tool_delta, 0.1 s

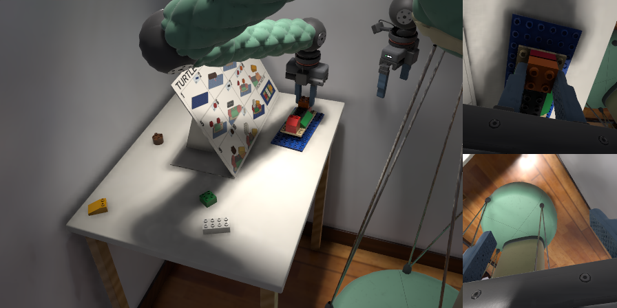R 406 696 1093, 0 100 0, 70 0 71, 110. L 178 774 1146, 0 100 0, 89 0 -46, 30. Base. Camera 1548, -3 65 76, 100 5 0

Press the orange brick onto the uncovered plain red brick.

R500500500500500500500 L499501502500500500470 B500500500
